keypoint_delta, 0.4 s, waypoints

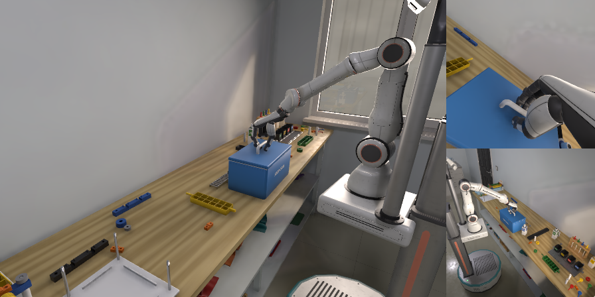R 205 474 1300, -1 100 0, -86 0 52, 13, tips 22 49 176, 33 84 177, 9 83 176, -14 58 90, -30 57 81. Base. Camera 666, 1 35 94, 100 -2 0

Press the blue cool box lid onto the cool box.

R501525496490501508512501495t500508498i499496499m500499499r500501494l501502495 B500500500
